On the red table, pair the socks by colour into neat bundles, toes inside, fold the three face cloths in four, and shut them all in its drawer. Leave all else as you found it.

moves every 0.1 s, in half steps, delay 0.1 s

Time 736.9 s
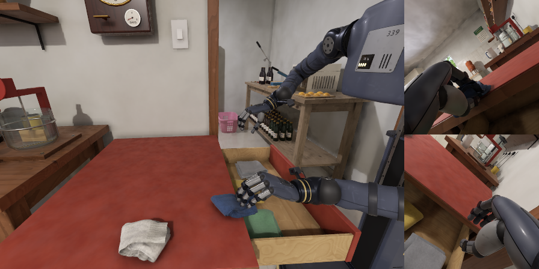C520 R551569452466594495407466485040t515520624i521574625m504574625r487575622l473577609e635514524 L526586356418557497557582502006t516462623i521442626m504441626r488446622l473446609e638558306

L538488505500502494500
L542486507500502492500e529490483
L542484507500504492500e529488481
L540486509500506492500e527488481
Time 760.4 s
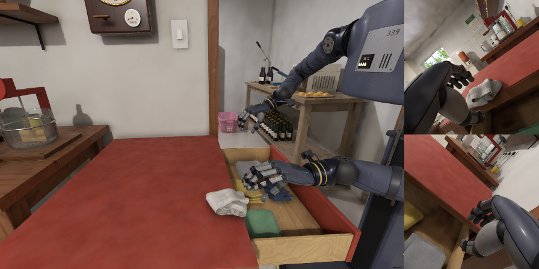C520 R551569452466594495407466485040t515520624i521574625m504574625r487575622l473577609e635514524 L535581356424565497565576502062t515492624i521415626m504415625r487414622l472411609e646557303

L500526502499500518500i500499500
L500514500500500512500
L500506500
hold
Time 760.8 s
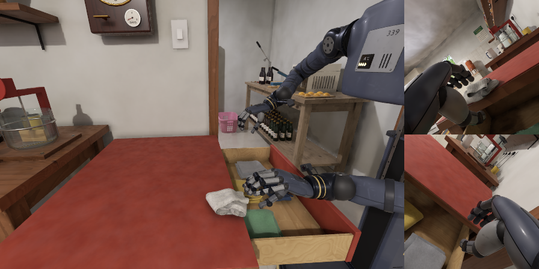C520 R551569452466594495407466485040t515520624i521574625m504574625r487575622l473577609e635514524 L535584356419558497558582502063t515492624i521414626m504414625r487414622l472411609e645557304

hold
hold
L496500500
L492498500
L486496498500500502500
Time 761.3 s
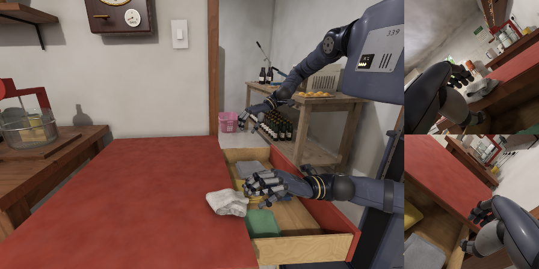C520 R551569452466594495407466485040t515520624i521574625m504574625r487575622l473577609e635514524 L534584356419558496558581502063t515492624i521414626m504414625r487414622l472411609e645557304

L478496497
L472498497
L468500497
L468504497
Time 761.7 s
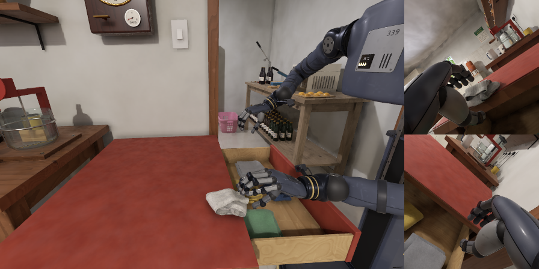C520 R551569452466594495407466485040t515520624i521574625m504574625r487575622l473577609e635514524 L528584355418557496557582502063t515492624i521414626m504414625r487414622l472411609e641558305

L468508499
L478518499
L488524500
L496526500
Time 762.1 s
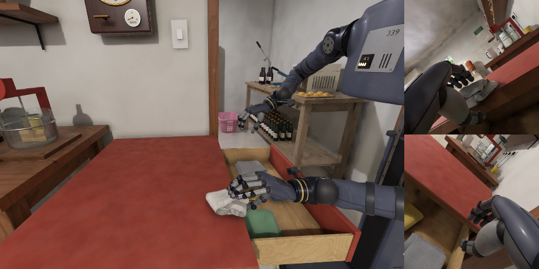C520 R551569452466594495407466485040t515520624i521574625m504574625r487575622l473577609e635514524 L523587355418557497557582502064t515492624i521414626m504414625r487414622l472411609e636559307

L498524500
L500518500
L500512500
hold
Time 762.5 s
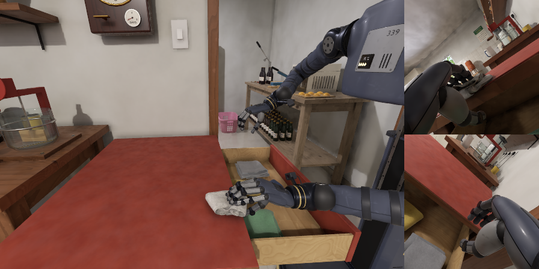C520 R551569452466594495407466485040t515520624i521574625m504574625r487575622l473577609e635514524 L523591355418557496557582502064t515492624i521414626m504414625r487414622l472411609e635559308

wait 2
Lm501500501
Lt500497500r500505500l500505500
L502500500t501491500i500504500m500502500
L504498500t500495500m500505500
L504496500i500504500
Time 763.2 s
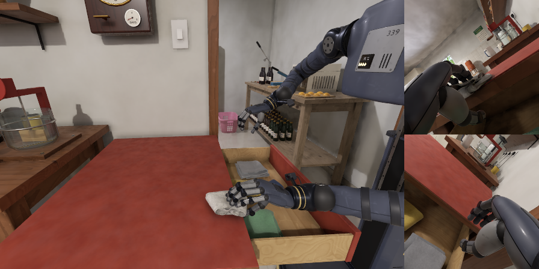C520 R551569452466594495407466485040t515520624i521574625m504574625r487575622l473577609e635514524 L523591355418557496557582502058t515488624i521415626m504414625r487417622l472416610e636559308

L504496500t500498500i500505500m500505500r500504500l500503500
L504498500t500498500i500505500m500505500
L504498500t500496500i500505500m500505500r500505500l500504500
L502496498t500496500i500505500m500506500l500503500
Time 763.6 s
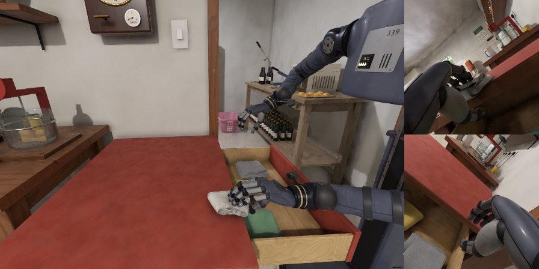C520 R551569452466594495407466485040t515520624i521574625m504574625r487575622l473577609e635514524 L524590355418557497557582502052t515486624i521420626m504418626r487420622l472419609e636559307

L502496498t500496500i500505500m500506500r500505500l500504500
L504496500t500496500i500505500m500506500l500504500
L504496500t500496500i500506500m500506499r500505500l500504500
L502496500i500505500m500506499r500505500l500504500
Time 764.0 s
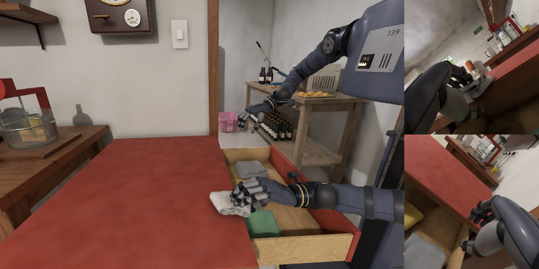C520 R551569452466594495407466485040t515520624i521574625m504574625r487575622l473577609e635514524 L525589355418557497557582502041t515481624i521425626m504424626r487425622l472424609e637559307

L500496500t500496500i500506499m500506499r500505500l500504500
L502496500t500496500i500505500m500505500r500505500l500504500
Lt500496500i500506500m500505500r500506500l501505500
L502496500t500496500m500505500l501505500
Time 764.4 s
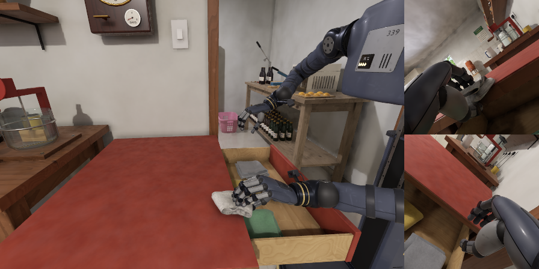C520 R551569452466594495407466485040t515520624i521574625m504574625r487575622l473577609e635514524 L525588355418557496557582502031t515476624i521431626m504429626r487431622l472429609e637559307

L502496500t500496500i500507500m500506500r500506500l500505500
L502496500t500496500m500506500l500504500
Lt500496500i500507499m500506499r500506500l500505500
L502498498t499496500i500505499m500507499
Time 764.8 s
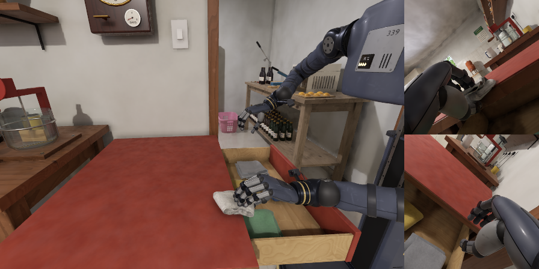C520 R551569452466594495407466485040t515520624i521574625m504574625r487575622l473577609e635514524 L525587355418557496557582502021t516472624i521437626m504435626r487437622l472435610e638559307

L502498498t499496500i500507499m500507499r501506499l500506500
Lt500495500r501507499l500506500
Lt500495500i500506500m500506500l500506500
L500502500t500494500i500506500m500506500r500505500l500506500
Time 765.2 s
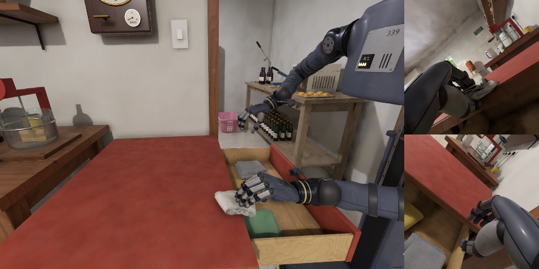C520 R551569452466594495407466485040t515520624i521574625m504574625r487575622l473577609e635514524 L526587355418557496557582502013t515468625i521441626m504439626r488443622l472442610e638559306

Lt500493499i500507499m500507499r500506500l500506500
Lt500494499i500509498m500503498l500506500
L500504500502500498500t500493498i499506498m500505498r500507499
Lt501485495i499510496m500507497
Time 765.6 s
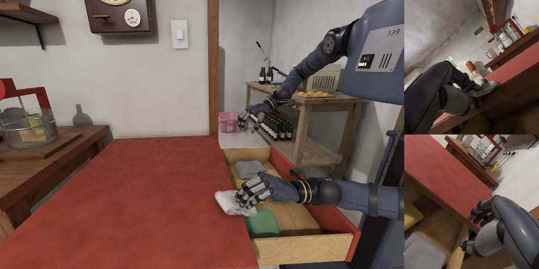C520 R551569452466594495407466485040t515520624i521574625m504574625r487575622l473577609e635514524 L526586355418557496557582502011t515468626i522444627m504441627r487445623l472449610e638559306

Lt502477492i498514495m501509497r501506497
Lt502474490i499515494m501510496r502507497
hold
Lr501505498
Lt502476491
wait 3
Li497516494
Le515506519
